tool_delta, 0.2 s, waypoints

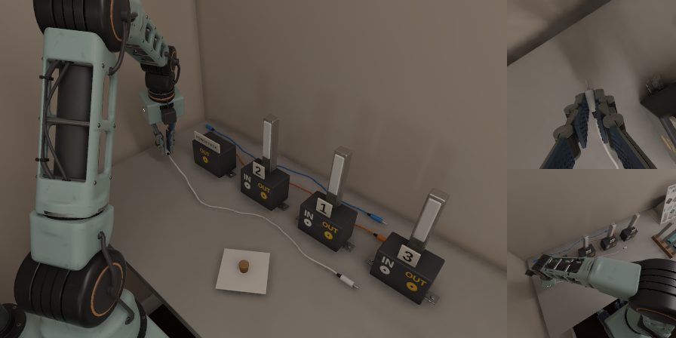R -240 577 830, -11 98 18, 85 0 53, 10. Camera 643, 1 62 79, 100 -1 0

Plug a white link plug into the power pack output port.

R481501497494500530490
